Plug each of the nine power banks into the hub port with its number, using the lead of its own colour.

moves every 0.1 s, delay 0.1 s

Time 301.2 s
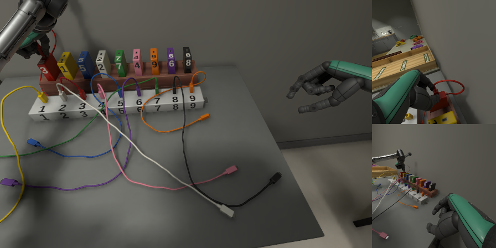C551 R565565321442582497457472586012t515527624i515567625m506544574r490540566l479539560e626519224 L400570376485591538599510513000t517461624i517443626m507455563r490457556l478459551e412553280 E492540

L499513500i507537478
L499514500
L499515501t503466482
R499500502500500500500 L499515501
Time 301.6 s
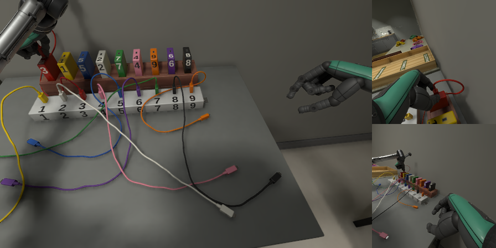C551 R565565322442582497457472586012t515527624i515567625m506544574r490540566l479539560e626519224 L400570376485591538599510513000t517461624i517443626m507455563r490457556l478459551e412553280 E492540

hold
hold
hold
L499508500t502474487i505530485
L499505500t500491497i501511497
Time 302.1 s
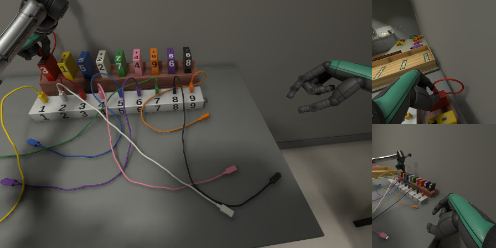C551 R565565322442582498457472586012t515527624i515567625m506544574r490540566l479539560e626519224 L400571376485591538599510513000t517461624i517443626m507455563r490457556l478459551e412553280 E492540

L500502500t500501500i500499500
L500499499t500501500i500499500
L501492497t500501500i500499500
L502482495t500502500i500499500
